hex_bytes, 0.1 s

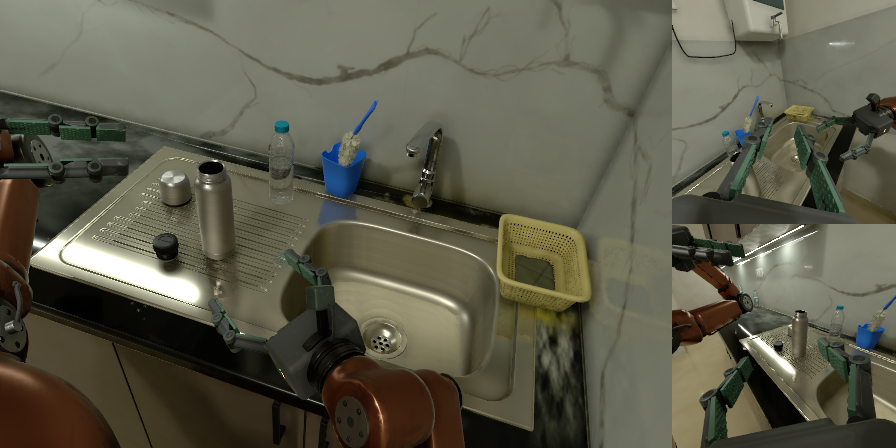R -76 502 460, -56 21 80, 77 -22 59, 110. L -263 343 529, 92 17 36, 27 40 -88, 40. Camera 711, 4 64 76, 100 -7 0

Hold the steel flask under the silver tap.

7FD84A9217E27CE85B340800800800800800800B63
